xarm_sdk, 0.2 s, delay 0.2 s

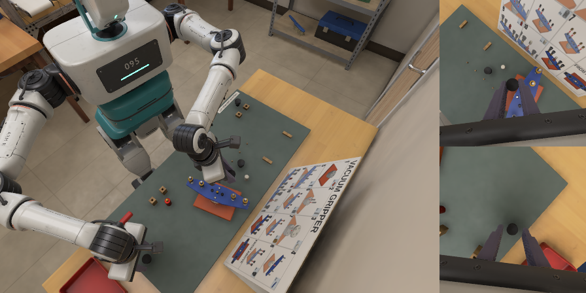R 544 -307 59, 0 0 -100, 64 -77 0, 44. L 549 32 164, 17 33 -93, 87 -49 -2, 26. Base. Camera 774 -196 863, -39 33 -86, 67 74 -2
right.set_servo_cartesian([544.0, -307.4, 59.5, -179.7, -0.1, 39.9])
right.set_gripper_position(291)
left.set_servo_cartesian([548.5, 32.1, 163.6, -179.0, -21.7, 60.4])
left.set_gripper_position(173)
base.move(0.0, 0.0, 0.0)

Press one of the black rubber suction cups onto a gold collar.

right.set_servo_cartesian([543.6, -306.7, 56.7, -180.1, 0.0, 39.9])
left.set_servo_cartesian([589.9, 3.9, 156.5, -179.8, -21.9, 54.8])
left.set_gripper_position(107)
